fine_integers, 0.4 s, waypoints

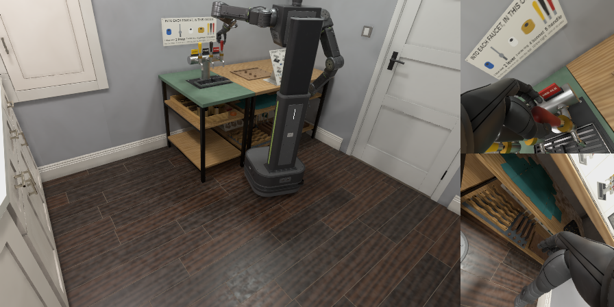R 164 -299 660, -7 -19 -98, 99 13 -10, 81, tips 13 -10 103, 18 89 104, 3 90 105, -11 90 102, -24 88 86. L 576 343 1081, 0 0 -100, -84 -54 0, 37, tips 13 -15 105, 20 -64 105, 5 -64 105, -8 -33 55, -18 -34 49. Base. Camera -1683 953 1515, 80 -26 -55, -28 -96 5
16363,-29892,65984,20033,23141,-2895,8060,1265,-1045,10327,1770,8905,10425,335,8966,10526,-1050,8997,10215,-2363,8790,8573,57571,34271,108098,27553,-15081,-56,3652,1262,-1458,10478,2015,-6384,10546,477,-6356,10504,-845,-3344,5523,-1839,-3387,4889,0,0,0

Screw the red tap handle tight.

16346,-29947,65963,20087,23049,-2784,8060,1252,-1034,10329,1776,8898,10428,330,8961,10529,-1056,8989,10218,-2367,8783,8577,57148,34474,108095,27555,-15082,-62,1019,1273,-2321,10483,2017,-5407,10549,559,-5558,10506,-856,-3351,5369,-1828,-3391,4887,-2,33,9
